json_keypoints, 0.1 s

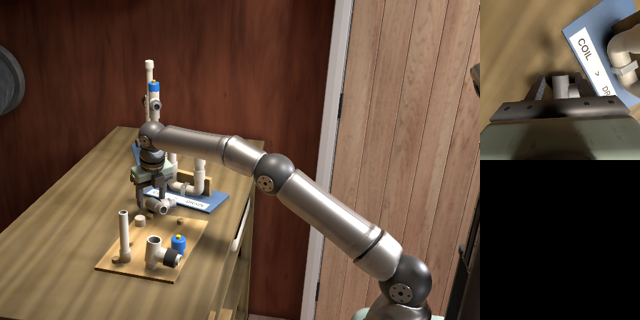R 718 -279 32, 10 -19 -98, -71 -70 6, 60. Base. Camera 296 1071 783, 11 -91 -40, -99 -14 4
{"arm": {"points": [705.7, -255.6, 148.8, 746.7, -251.0, 29.2, 689.8, -306.9, 34.3]}, "base": [0.0, 0.0, 0.000]}

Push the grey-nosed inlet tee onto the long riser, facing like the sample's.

{"arm": {"points": [705.4, -257.6, 138.7, 746.6, -253.1, 19.2, 689.7, -309.0, 24.2]}}
